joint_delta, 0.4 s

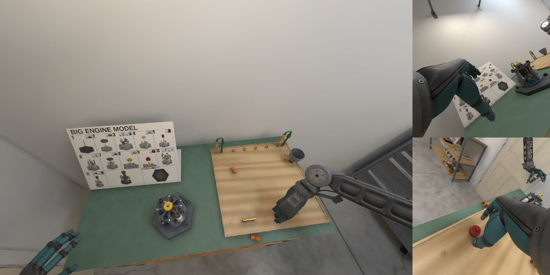R joints 62 78 -89 109 115 -70 -103, 342 -327 49, 0 0 -100, -50 86 0, 36, tips 15 12 124, 15 82 125, 6 43 74, -10 40 66. L joints 93 132 -137 126 11 40 38, 299 375 150, 64 -42 -64, -55 34 -76, 96, tips 15 12 123, 21 -106 124, 4 -106 125, -13 -107 122. Torso joints 503. Base. Camera 235 -9 721, 62 -8 -78, -12 -99 0

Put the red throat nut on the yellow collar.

R477481493473494521481491t500506500i500492500m500500500r500500500 B500500500
